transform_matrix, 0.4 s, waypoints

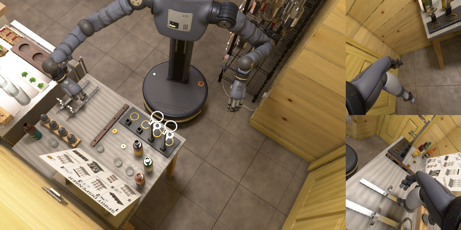R 534 -450 106, 0 0 -100, 39 92 0, 30, tips 15 24 124, 24 69 125, 6 70 125, -10 40 66, -21 39 59. L 394 347 145, 0 0 -100, -100 0 0, 96, tips 15 12 123, 21 -106 124, 4 -106 125, -13 -107 122, -28 -104 102. Base. Camera 1155 137 1463, -42 -5 -91, -21 98 4
right matrix: -0.921 0.389 0.004 0.534 0.389 0.921 -0.005 -0.450 -0.005 -0.003 -1.000 0.106; gripper: 0.030; thumb: 0.015 0.024 0.124; index: 0.024 0.069 0.125; middle: 0.006 0.070 0.125; ring: -0.010 0.040 0.066; little: -0.021 0.039 0.059
left matrix: 0.000 -1.000 0.000 0.394 -1.000 0.000 0.000 0.347 0.000 0.000 -1.000 0.145; gripper: 0.096; thumb: 0.015 0.012 0.123; index: 0.021 -0.106 0.124; middle: 0.004 -0.106 0.125; ring: -0.013 -0.107 0.122; little: -0.028 -0.104 0.102
base: 0.000 0.000 0.000

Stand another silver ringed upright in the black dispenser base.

right matrix: -0.921 0.389 0.001 0.533 0.389 0.921 -0.003 -0.450 -0.002 -0.002 -1.000 0.015; thumb: 0.015 0.025 0.124; index: 0.024 0.068 0.125
